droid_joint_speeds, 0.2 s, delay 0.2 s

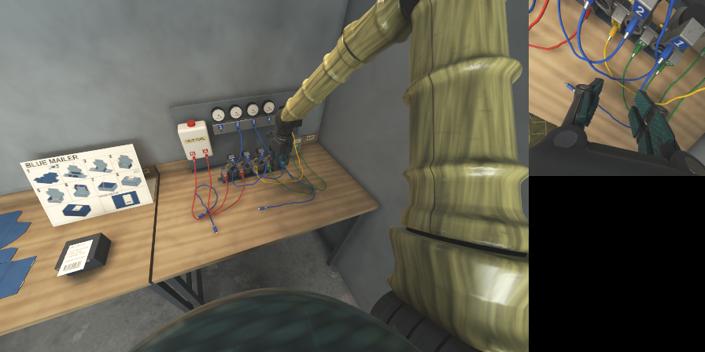R joints 137 21 9 105 -38 -32 6, 759 -290 194, 10 3 -99, 32 -95 1, 54. Torso joints 757. Base. Head -17 44. Camera 128 -25 759, 69 -21 -69, -29 -96 0

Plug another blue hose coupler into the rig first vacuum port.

[-0.20, 0.07, 0.25, 0.31, -0.59, 0.15, -0.86, 0.52, 0.003, 0.000, 0.000, 0.00, 0.00, 0.00]
